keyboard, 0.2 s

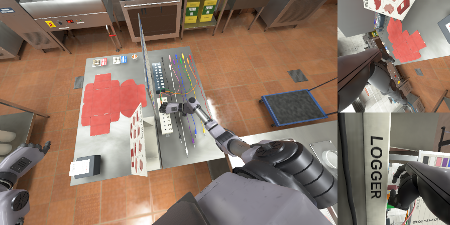R -54 787 359, -71 41 57, -70 -38 -60, 8, tips 16 30 108, 22 63 109, 5 43 73, -11 40 64, -27 39 58. L -573 490 19, -77 49 40, -59 -33 -74, 71, tips 15 12 123, 26 -104 124, 5 -44 74, -11 -40 66, -27 -37 59. Base. Head -34 69. Camera 843, 0 93 36, 100 0 0

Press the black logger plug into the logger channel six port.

R> d17 r9 s14 k1 l1 thumb -1 1 0 middle 0 0 1
